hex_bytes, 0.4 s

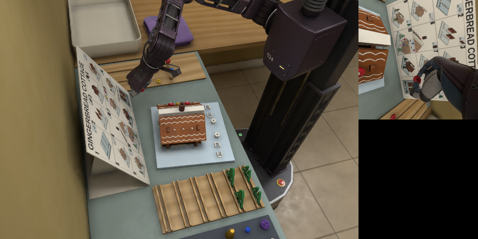R -92 740 706, -6 89 46, -70 29 -65, 7, tips 15 25 90, 15 52 92, 6 38 54, -9 35 48, -18 35 44. Base. Camera 1750, 4 79 62, 100 -5 0

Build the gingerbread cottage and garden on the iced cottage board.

C5A8B05F49176FA582FFF800800800800800800800800800800800800800800800800800800
